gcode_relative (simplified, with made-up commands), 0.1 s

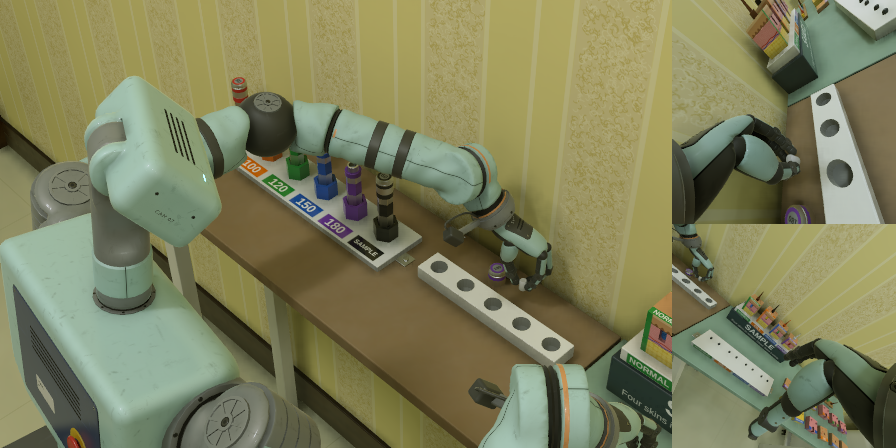R 317 -472 329, 0 0 -100, 100 0 0, 81, tips 13 -10 103, 18 89 104, 3 90 105. L 626 -41 49, -1 0 -100, -64 77 0, 7, tips 13 -28 104, 20 -48 105, 6 -48 105. Base. Camera -212 -875 1237, 39 63 -67, 82 -57 -5

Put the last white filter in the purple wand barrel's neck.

T2 G91 G1 X-3.8 Y13.6 Z15.4 A0.0 B0.0 C1.6 S3.6
T2 M100 (thumb) 0.4 1.3 0.6
